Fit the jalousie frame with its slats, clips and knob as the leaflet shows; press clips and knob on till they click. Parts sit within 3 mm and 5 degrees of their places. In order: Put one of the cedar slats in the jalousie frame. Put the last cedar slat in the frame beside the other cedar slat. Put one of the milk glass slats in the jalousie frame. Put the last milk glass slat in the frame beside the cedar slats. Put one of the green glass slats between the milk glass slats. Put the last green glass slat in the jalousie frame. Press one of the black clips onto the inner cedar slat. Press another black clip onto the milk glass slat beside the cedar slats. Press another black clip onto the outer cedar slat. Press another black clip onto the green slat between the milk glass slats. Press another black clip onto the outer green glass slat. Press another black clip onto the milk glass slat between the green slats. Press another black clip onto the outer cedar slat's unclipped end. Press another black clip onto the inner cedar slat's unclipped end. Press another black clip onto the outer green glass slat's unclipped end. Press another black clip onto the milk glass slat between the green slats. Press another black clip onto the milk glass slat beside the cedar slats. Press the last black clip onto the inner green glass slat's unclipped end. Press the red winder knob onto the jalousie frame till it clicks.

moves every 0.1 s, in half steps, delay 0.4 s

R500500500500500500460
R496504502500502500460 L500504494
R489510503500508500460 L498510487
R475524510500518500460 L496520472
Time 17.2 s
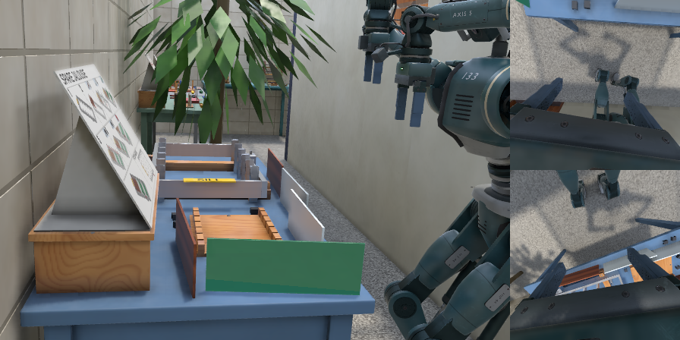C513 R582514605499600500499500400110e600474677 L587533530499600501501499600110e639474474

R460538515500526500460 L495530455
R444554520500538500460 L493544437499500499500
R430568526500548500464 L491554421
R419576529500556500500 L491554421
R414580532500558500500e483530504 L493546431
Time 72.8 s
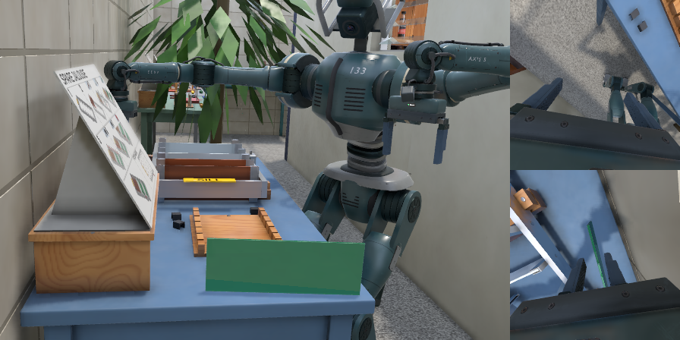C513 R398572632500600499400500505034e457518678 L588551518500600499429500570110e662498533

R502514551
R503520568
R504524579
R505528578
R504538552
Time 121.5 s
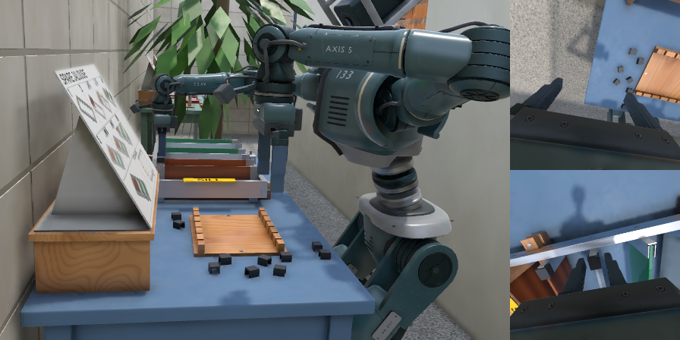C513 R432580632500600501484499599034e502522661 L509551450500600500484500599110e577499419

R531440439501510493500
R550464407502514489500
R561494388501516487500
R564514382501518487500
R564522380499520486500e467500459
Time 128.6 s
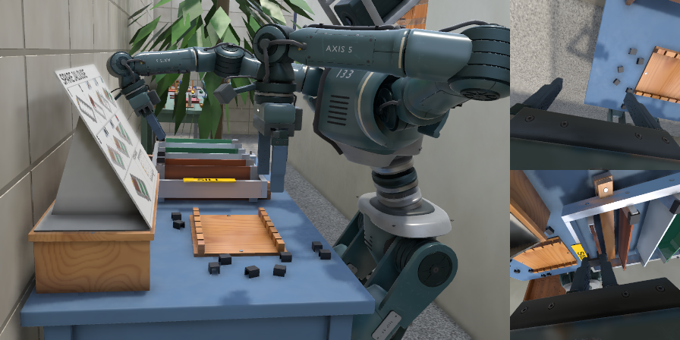C513 R440563588549587508484500599018e481508614 L509551451500600500484500599110e577499419

hold
hold
R500508500
R501514501
R501518501500498500500
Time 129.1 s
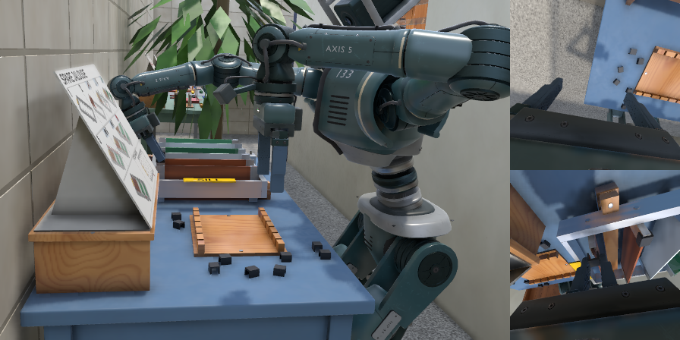C513 R440573588549587508484500599018e480512614 L509551451500600500484500599110e577499419

R501520501
R500522500
R500524500
R500524500
R500528500
R500528500
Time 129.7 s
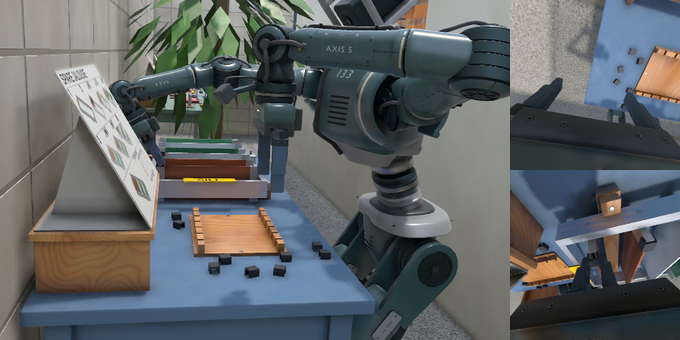C513 R440577588549587508483500599018e480514615 L509551451500600500484500599110e577499419

hold
hold
R500514500
R500504500
R500498500
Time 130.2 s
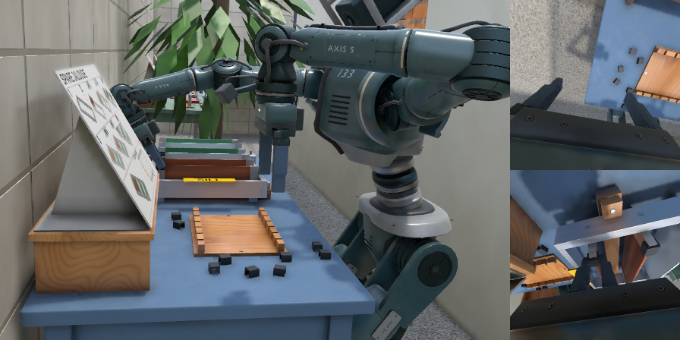C513 R440578588549587509483500599018e480516613 L509551450499600500484500599110e577499419

R500496500
hold
hold
R500498500500500500510
R500500500500500500516
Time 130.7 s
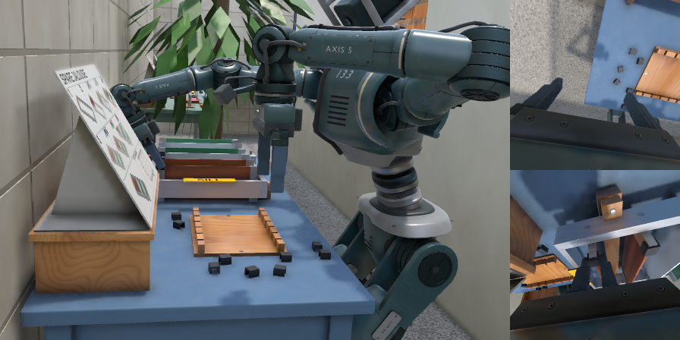C513 R440578588549587508483500599018e480515615 L509551450500600500484500599110e577499419

hold
hold
hold
R500498500
R500486500
R501468496499502501494
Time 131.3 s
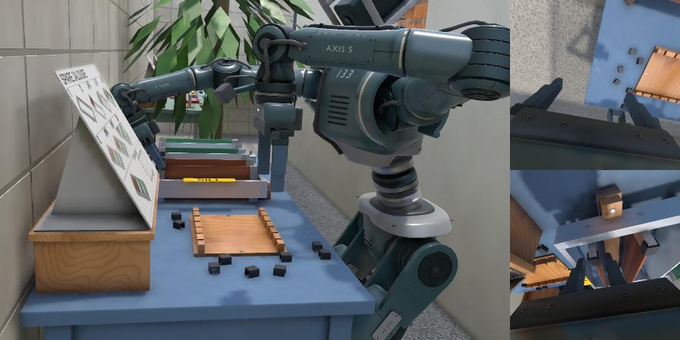C513 R440578588549587508483500599034e480515615 L509551450500600500484500599110e577499419

R508450480499508507500
R515444460499516516500
R528464428500530530500e518438543
R539492401499542540500e520436537
R547506386502548545500
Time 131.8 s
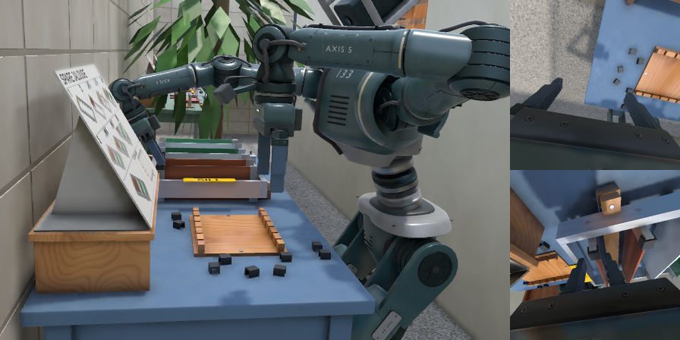C513 R441574588548587507485500599028e480513615 L509551450500600500484500599110e577499419

R547510380506552549500
R548512379512554549500
R549514385516552547500
R544534399519548542500
R537558418517540535500
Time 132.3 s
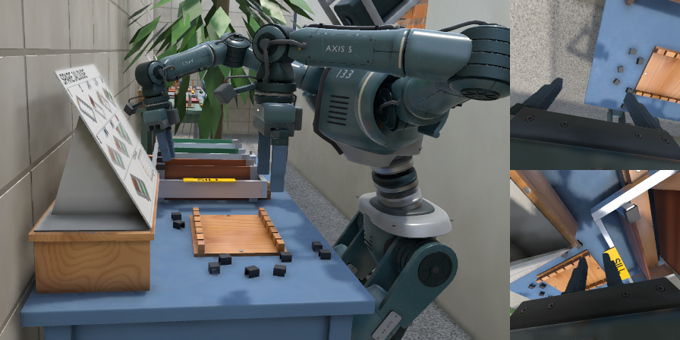C513 R451569561512599498523499597028e485494621 L509551451500600500484500599110e577499419

R526576445512528522500
R514580472506514511500
R505566491502506504500e486548477
R501544499e486540498
R500520500
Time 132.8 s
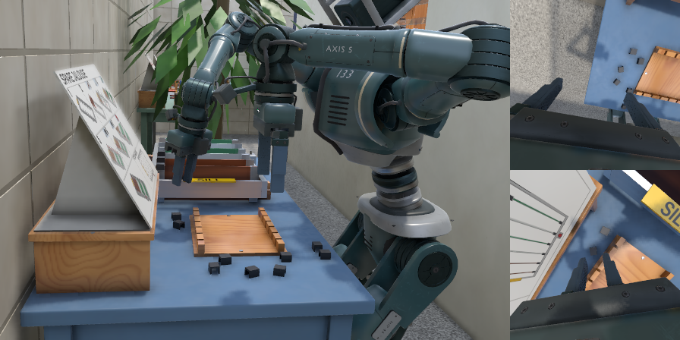C513 R461580537480597514558500582028e489488591 L509551450500600500484500599110e577499419

R500506500
hold
hold
R496512499
R492526500e490528502
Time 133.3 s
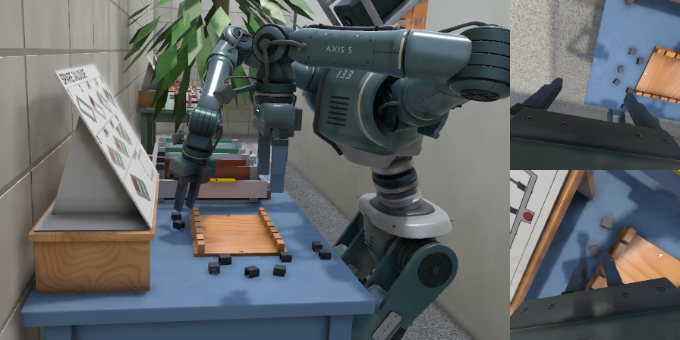C513 R462591535478596516560501580028e487495587 L509551450500600500484500599110e577499419

R490542505e485544508
R490548508e485548508
R492542506
R494530503500500500472
R496514502
R499504501
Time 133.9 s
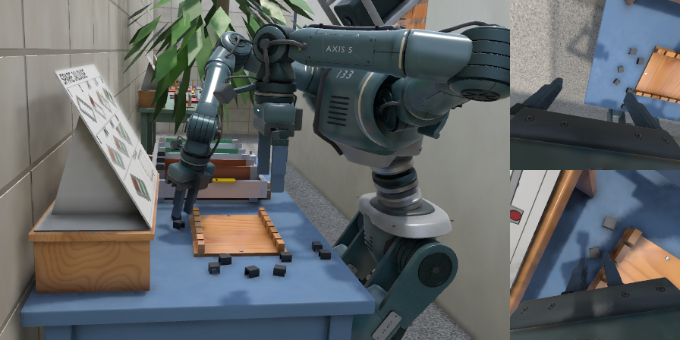C513 R460596536478596516560500580028e485501588 L509551450500600500484500599110e577499419

hold
hold
hold
R503488497
R504470496
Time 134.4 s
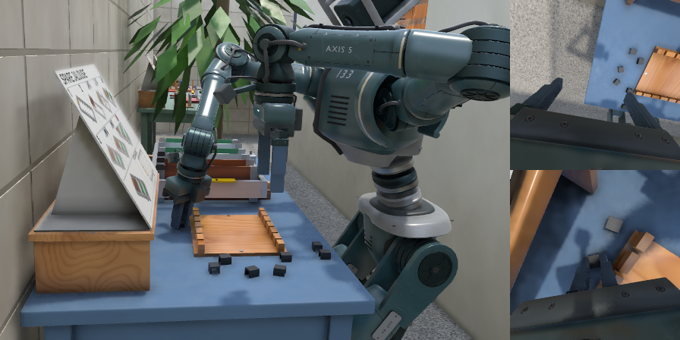C513 R459602537479596516560500580018e483506588 L509551451500600500484500599110e577499419

R504442496
R503416497
R501398501
R498392511500498500500
R489406544501492499500
R478428580501484499500
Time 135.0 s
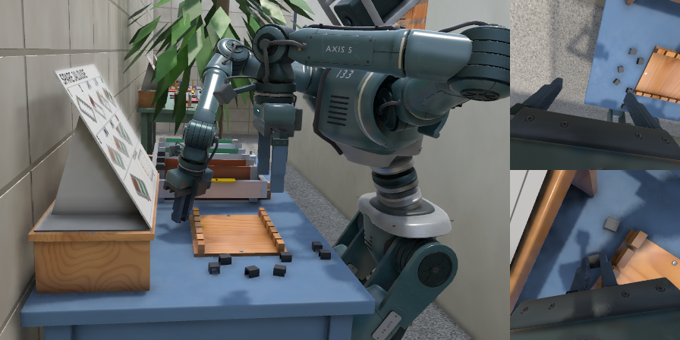C513 R460596536478596516560501580018e484502589 L509551450500600500484500599110e577499419

R468456609500478500500
R465480625500476500500
R465492630501474499500
R465494630500474500500
R463494629500474500500e534528626
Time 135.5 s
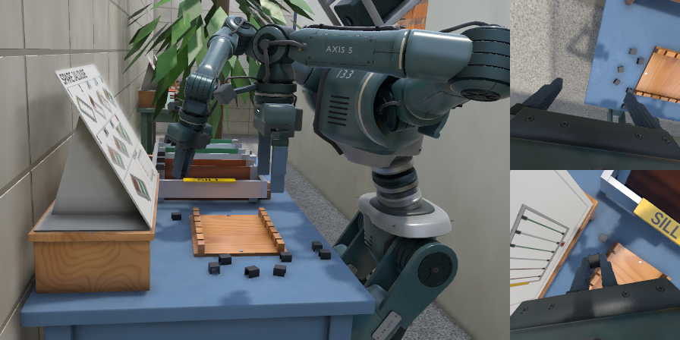C513 R458571545478596514555500584018e487487604 L509551450500600500484500599110e577499419

R463494629500474500500e541540621
R464496632501474499500e548550614
R464494632501474501500e554550601
R464494632501474501500e556540584
R464492632501474501500e555530567
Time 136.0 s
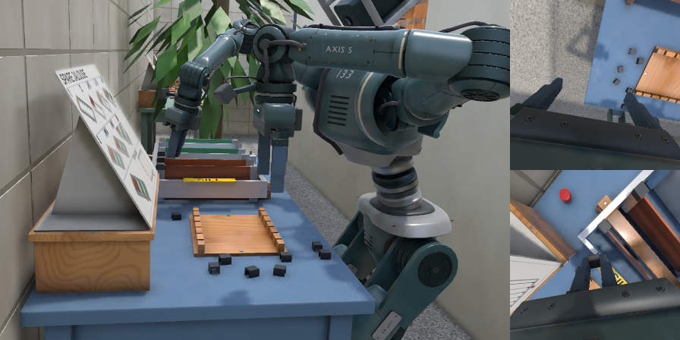C513 R447567583475597508531501595018e496491644 L509551451500600500484500599110e577499419

R462492631500474500500
R462494631500474500500
R463494629501474501500
R466496626501474501500
R472516605501478501500
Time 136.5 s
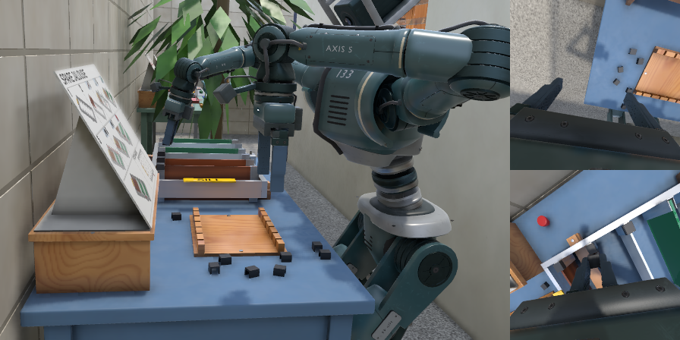C513 R437566619474596502508500600018e510502666 L509551451500600500484500599110e577499419

R478538577501484501500
R488542540e496506499
R495534514e494502497
R500516500501498501500
R501508499
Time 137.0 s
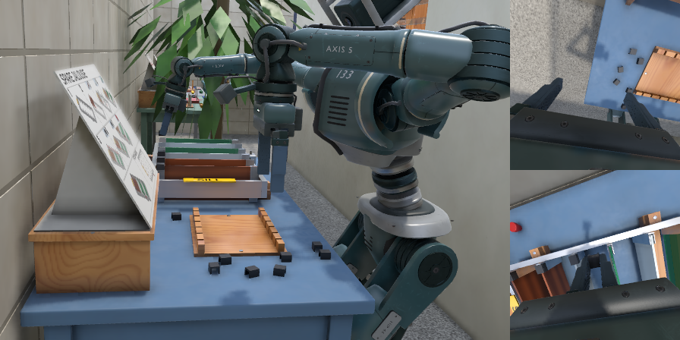C513 R429567650474597496486500599018e515508672 L509551451500600500484500599110e577499419

hold
hold
R500506503
R503514506
R503520506
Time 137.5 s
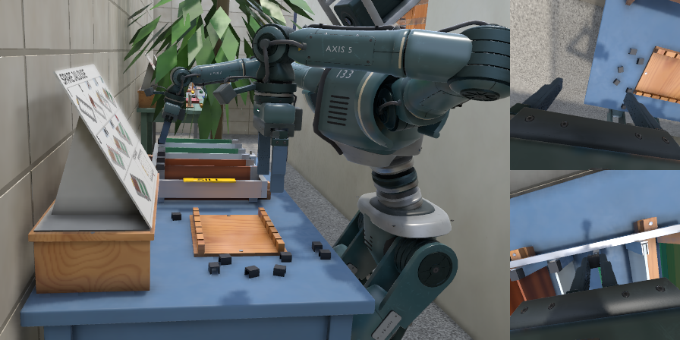C513 R428573653474596496483499599018e515509671 L509551450500600500484500599110e577499419

R503520503
R500522500
R500524500
R500524500e497514500
R501526501e499516501
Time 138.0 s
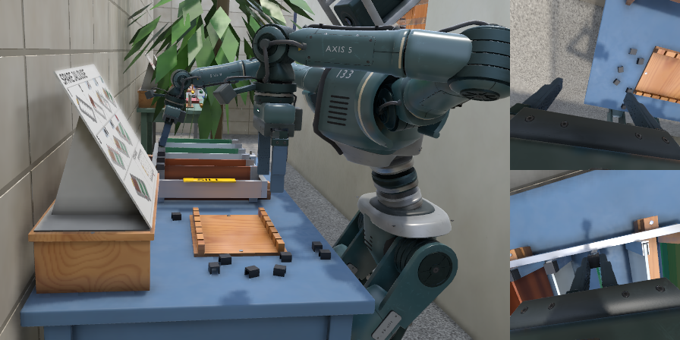C513 R428576654474596496483499599018e515510672 L509551451500600500484500599110e577499419

Re497514500
hold
hold
hold
R500512500
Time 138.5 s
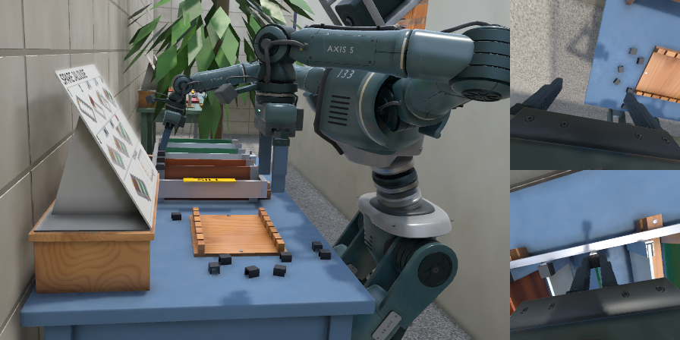C513 R428579654472596496483499599018e515512672 L509551450499600500484500599110e577499419

R500502500
R500498500
R500496500
R499494499
hold
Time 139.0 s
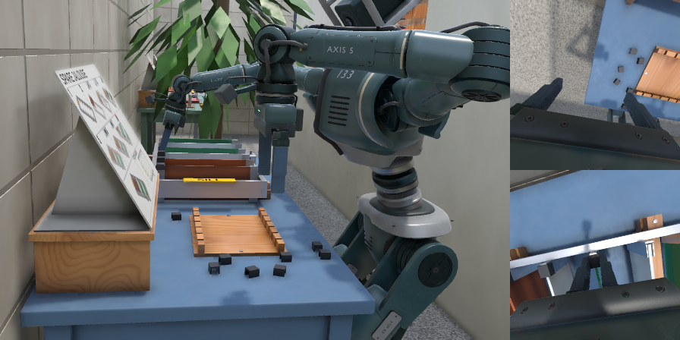C513 R428579654474596496483499599018e515512672 L509551450500600500484500599110e577499419

hold
R500498500500500500510
R500500500500500500516
hold
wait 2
R501498499
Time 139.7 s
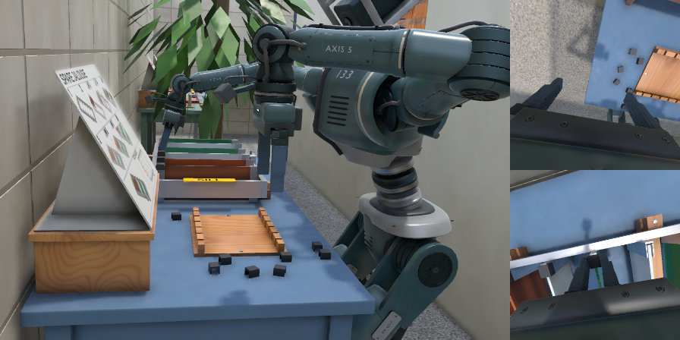C513 R428579654474596496483500599026e515512672 L509551450500600500484500599110e577499419

R501486499
R501468496
R505450480500500503500
R511442456499498504500
R522460420499496507500
R529484388499496507500e501486499
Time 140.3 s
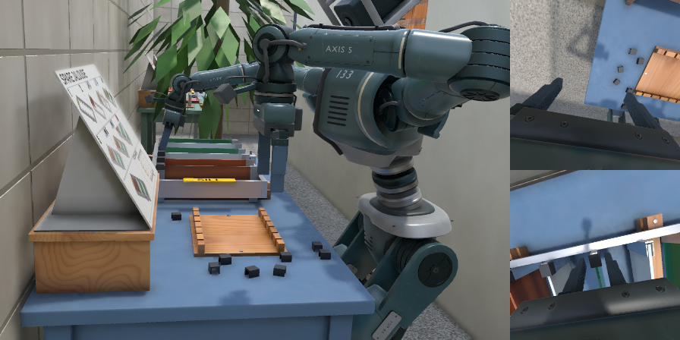C513 R428578654474596496483499599034e515512672 L509551451500600500484500599110e577499419

R534498371499494507500e490482491
R535502367498494509500
R535506370498494509500
R534506371498494509500
R535506370496492507500e454478458
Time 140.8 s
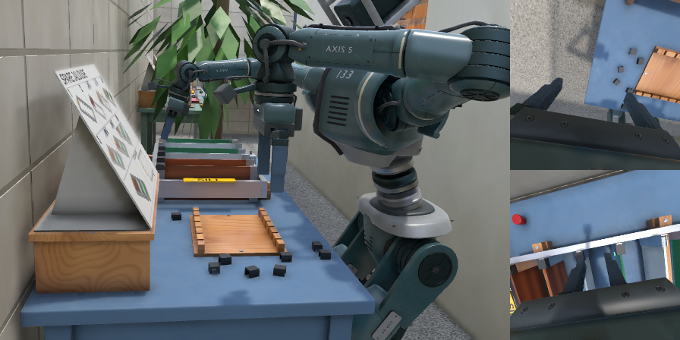C513 R433567635469595495481499598034e516508672 L509551451500600500484500599110e577499419

R535504367496494507500
R535504370498494509500
R535506370498494509500
R534506371495494509500e441484419
R534510374495494509500e444488411
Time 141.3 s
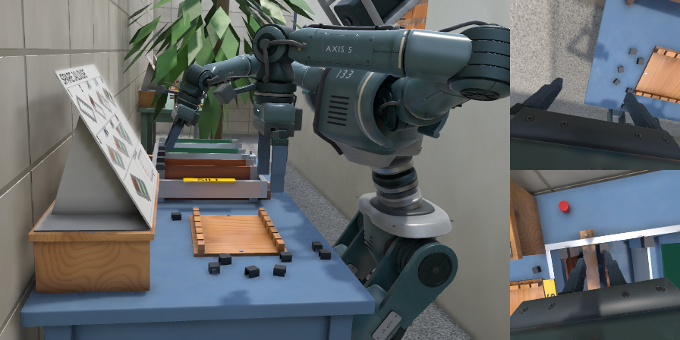C513 R442568603462592491475499597034e508505665 L509551451500600499484500599110e577499419

R532532385496494507500e446504408
R525558404497494506500
R516576438499496504500
R508580467
R504564490499500501500
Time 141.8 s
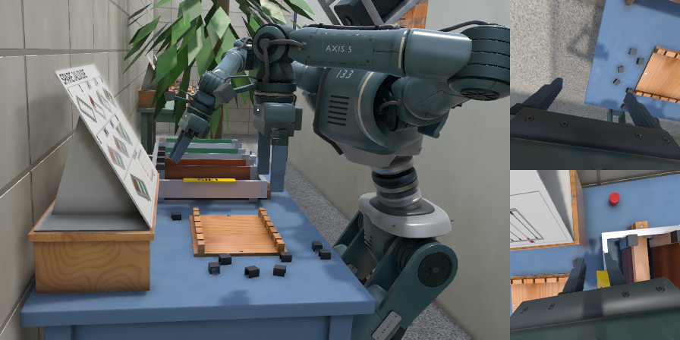C513 R451570568455588487470499595034e493500645 L509551451500600499484501599110e577499419

R500540500e495518493
R499518501e498506496
R500504500
hold
hold
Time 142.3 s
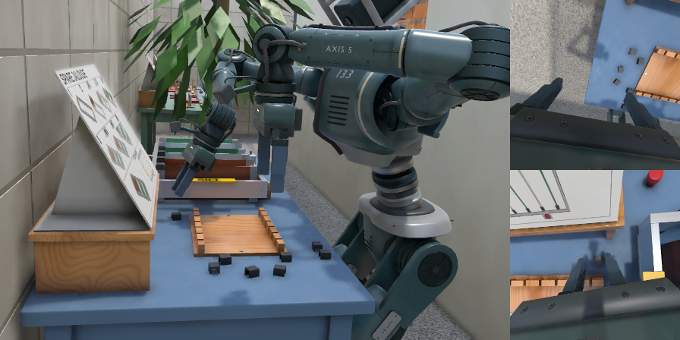C513 R455587552452587485468499595034e484510630 L509551450500600500484500599110e577499419

R500514500
R499528499
R499544499
R500550500
R500544500
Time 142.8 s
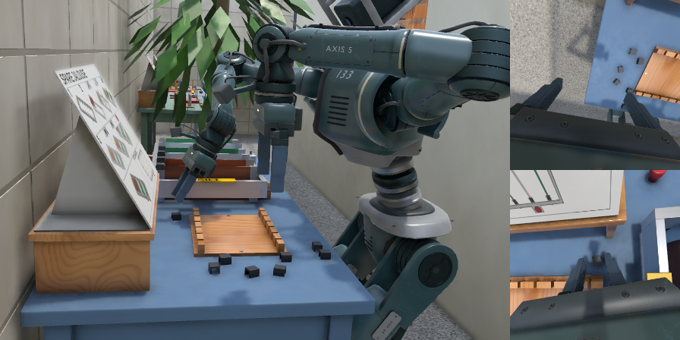C513 R455590552452586484467499595034e483511629 L509551450500600500484500599110e577499419

R500532500499500501466e497514492
R500516500e498504496
Re500502500
hold
hold
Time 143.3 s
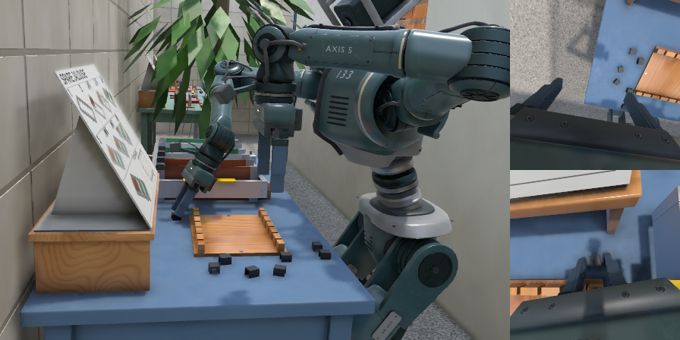C513 R455600552452587484467499595034e482518627 L509551451500600500484500599110e577499419

hold
hold
R500488500
R500470500
R499444499
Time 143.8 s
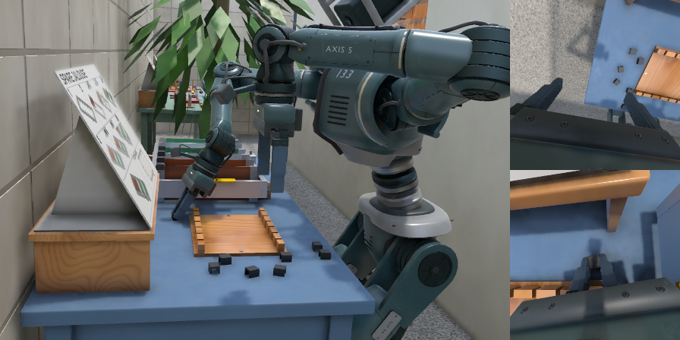C513 R455602552452586484467500595018e482518627 L509551450500600500484500599110e577499419

R499420501
R499402507e515436522
R495396517e521434530
R488406546e534444555
R479424576501502499500
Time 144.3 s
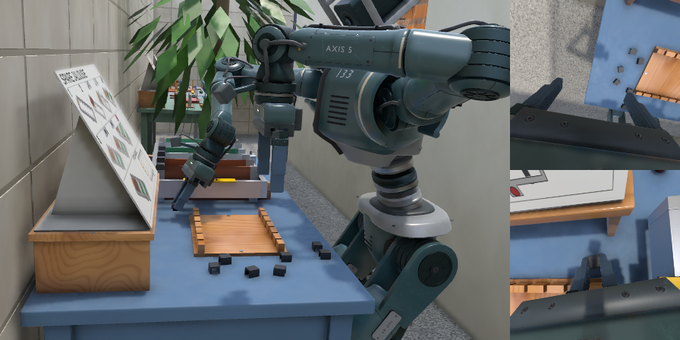C513 R455594552452586484467500595018e483515628 L509551450500600500484500599110e577499419

R475454604500504500500
R470476622500506500500
R471492630e571514597
R469494632500504500500e576518589
R468494630500504500500e577524579
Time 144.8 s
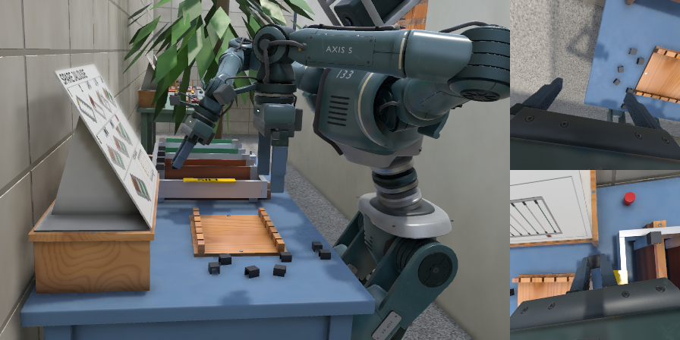C513 R452570565452586484468500595018e490500641 L509551450500600500484500599110e577499419

R468496633501506501500e575528566
R468496633501506501500
R468496630
R468494630500504500500
R468494630500506500500
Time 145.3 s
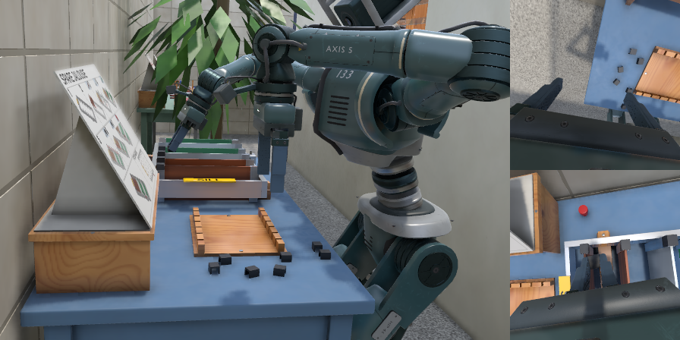C513 R443567600451586486472500596018e510505666 L509551451500600500484500599110e577499419

R469496632
R469496632501504501500
R469494632501504501500e514502505
R468494630501506501500
R466494632
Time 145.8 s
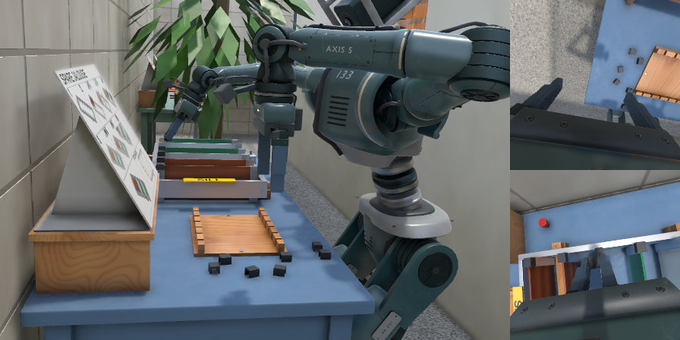C513 R435566635451586488477500597018e526513678 L509551450500600500484500599110e577499419

R469496632503504500500
R468494630503506500500
R469498626
R475520602501504501500
R482540573
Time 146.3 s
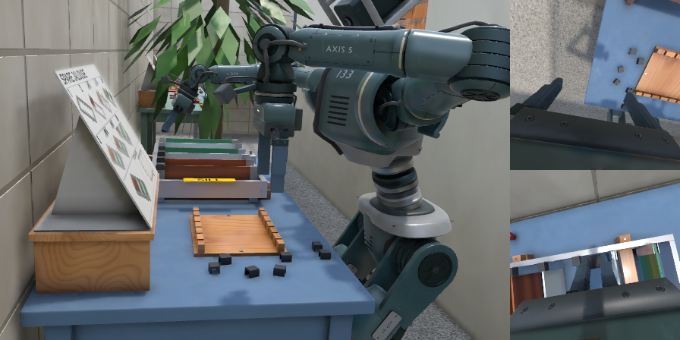C513 R426565674450586490480500598018e529514679 L509551451500600500484500599110e577499419

R490544540
R495534514
R499518501
hold
hold
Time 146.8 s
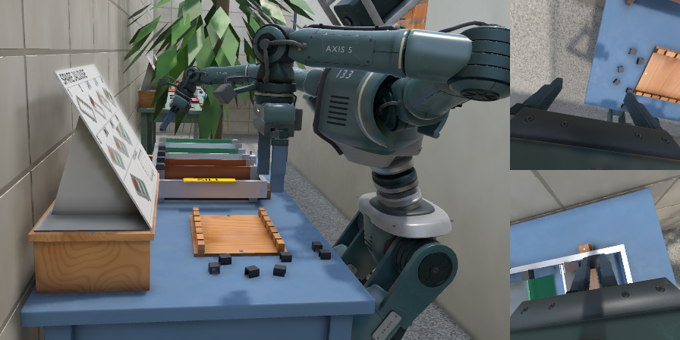C513 R421569697450586492483500599018e519515675 L509551451500600500484500599110e577499419

hold
R501508501500500497500
R501518501
R503522500
R500520500500502500500
R500522500
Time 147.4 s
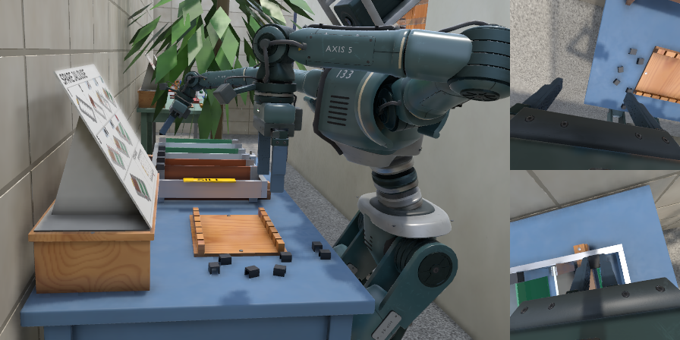C513 R421573698450586492483499599018e517516674 L509551451500600500484500599110e577499419

R500524500
R500524500
R503528500
R503530500
R503528500
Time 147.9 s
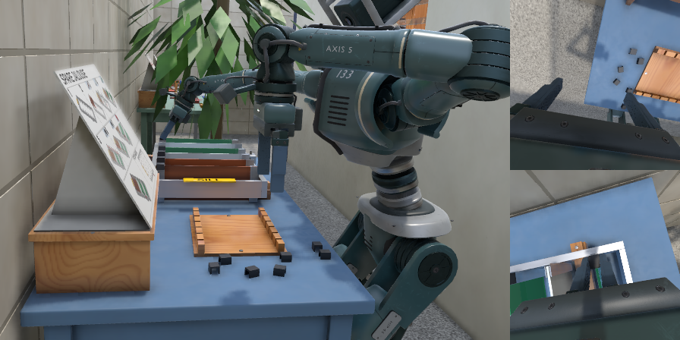C513 R421578698450586493484499599018e516518673 L509551450500600500484500599110e577499419

hold
hold
R503514500
R503504500500500497500
R501498499
R500496500
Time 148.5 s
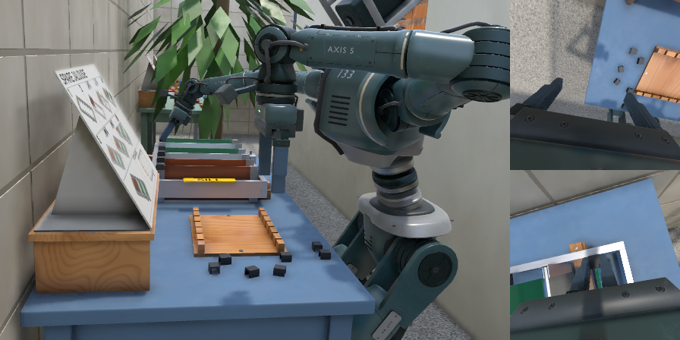C513 R421579698449586493485499599018e516519673 L509551450499600500484500599110e577499419

hold
hold
R500498500500500500510
R500500500500500500516
hold
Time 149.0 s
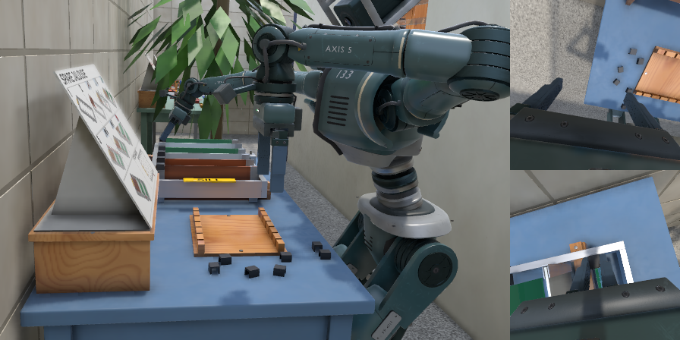C513 R421579698450586493485499599018e516519673 L509551451500600500484500599110e577499419

hold
hold
R500498500
R500490500e499490499
R500478500
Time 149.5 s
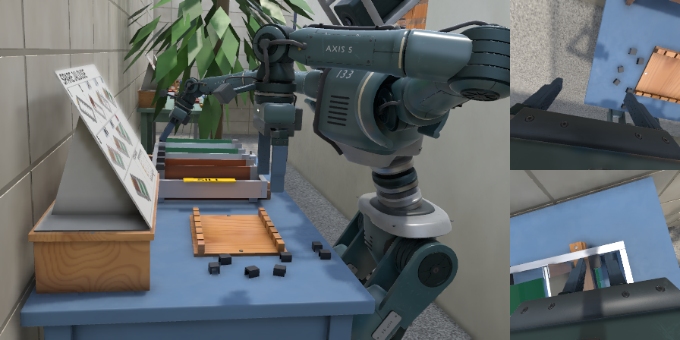C513 R421579698450586493485499599034e516519673 L509551451500600500484500599110e577499419

R501462499
R503456500
R500462500
R500476500
R500488500
hold
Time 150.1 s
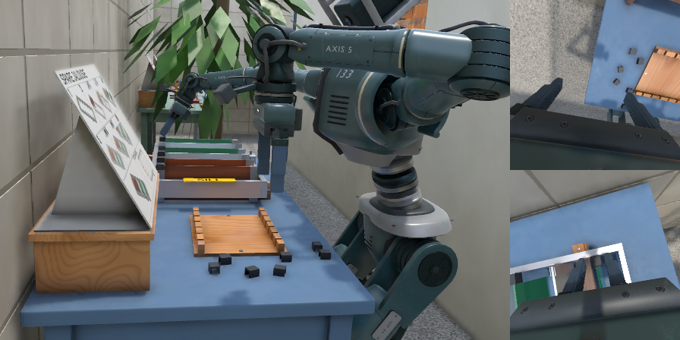C513 R421571698450586493485499599034e517515674 L509551451500600500484500599110e577499419

hold
hold
B498503500
B492509501
B484518501
B478524501
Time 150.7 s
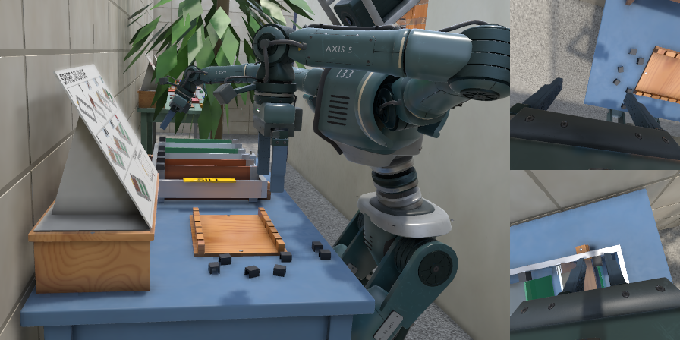C513 R421568698450586493485499599034e518514674 L509551451500600500484500599110e577499419

B476526501
B479523501
B486516501
hold
hold
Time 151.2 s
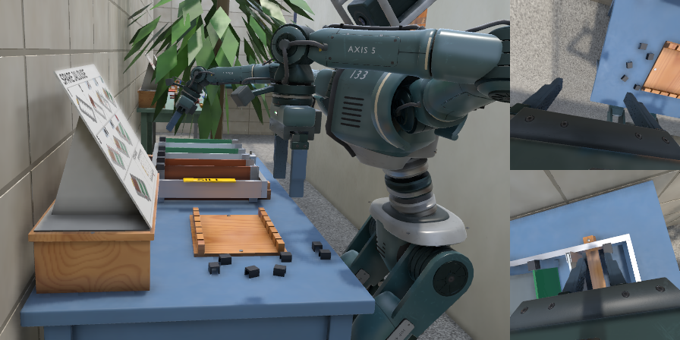C513 R430568689450586493484499599034e527514666 L519551442500600500484500599110e588499412

hold
hold
hold
hold
hold
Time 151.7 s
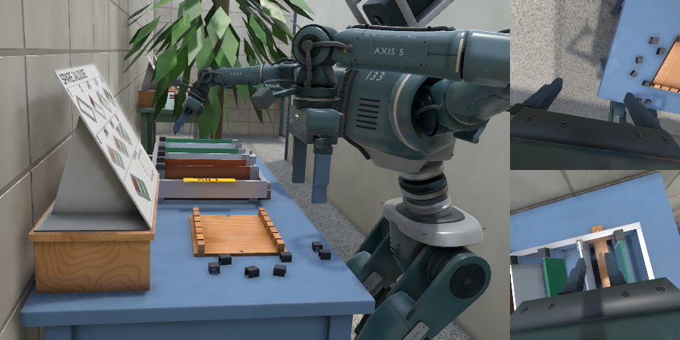C513 R434568686450586492484499599034e531514662 L523551439500600500484500599110e592499408

hold
R500498500
R501488499
R502476491500498500500
R508472461500492500500
R515480427500484500500
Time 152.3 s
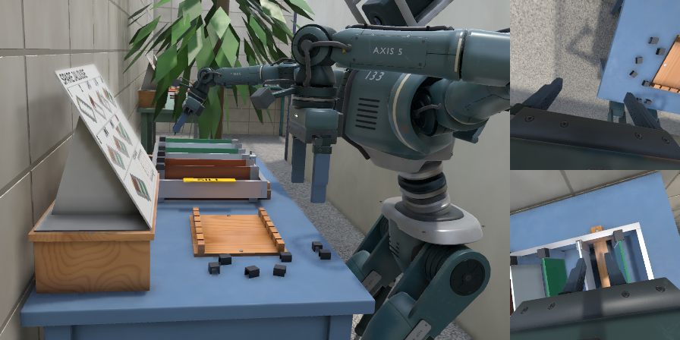C513 R434568686450586492484499599034e531514662 L523551439500600500484500599110e592499408

R524494397500476500500
R530504375500470500500
R532510364499468499500
R533512360499468499500
R532512361499468499500
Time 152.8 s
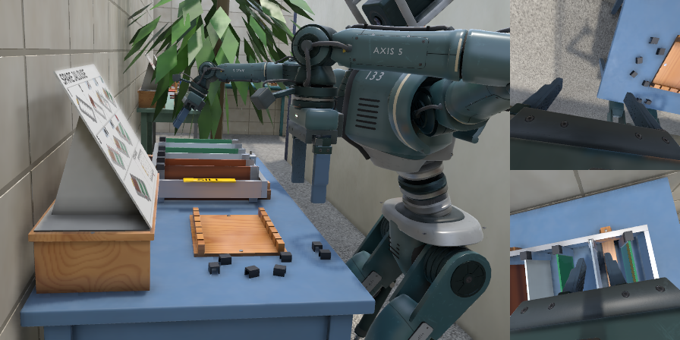C513 R436563675451586489476499597034e538514666 L523551439500600500484500599110e592499408

R532512361499466499500e493494496
R533512360499466499500e487488494
R533512363500468500500e475488488
R535512361500468500500e468488484
R535514364499468499500e458486478
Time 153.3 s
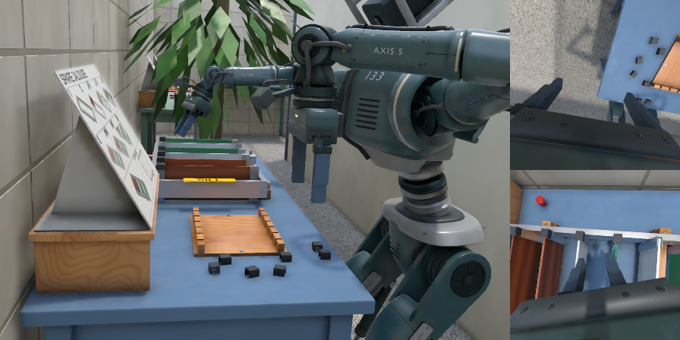C513 R444565643455586477452499588034e542515668 L523551439500600500484500599110e592499408

R533512363499466499500e452482472
R533512363499466499500
R534512365499468499500
R534512365499468499500
R535512364500468500500e431484439
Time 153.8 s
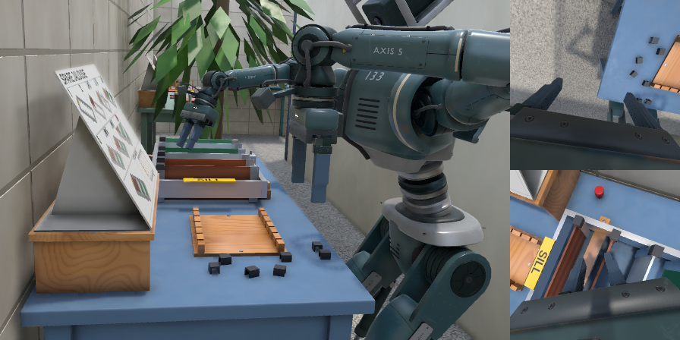C513 R454569602466587464426499567034e533511663 L523551439500600499484500599110e592499408

R535510364500468500500e429480427
R534510365500468500500e431488421
R534512368499468499500e435496414
R534512365499468499500e438502402
R532510367500468500500e444506398
